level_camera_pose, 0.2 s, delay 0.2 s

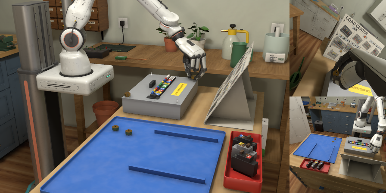R 236 505 1589, 0 100 0, 83 1 -56, 17, tips 21 47 176, 34 85 178, 9 85 177, -14 57 89, -30 57 80. Base. Camera 599, -1 36 93, 100 2 0
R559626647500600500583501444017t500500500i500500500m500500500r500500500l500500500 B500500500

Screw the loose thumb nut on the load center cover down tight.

R559626647500600499521499402002t501510497i499495498m500496499r500501495l500501496
